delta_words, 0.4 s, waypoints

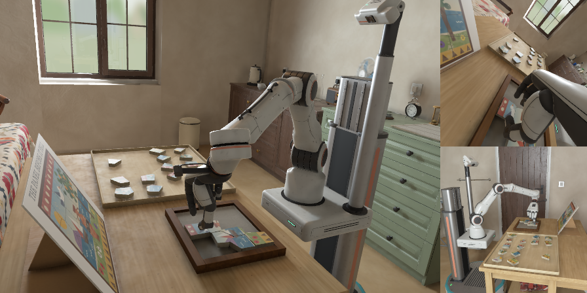R -30 473 843, 1 100 2, -38 -2 93, 34, tips 22 28 162, 22 105 164, 9 62 105, -14 58 91, -31 56 82. Base. Camera 529, 2 30 96, 100 -7 0

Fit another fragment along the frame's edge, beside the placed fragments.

R left 7 away 31 ccw 5 close 6t501504495i501498496m500501501r500498503l501499503 B500500500
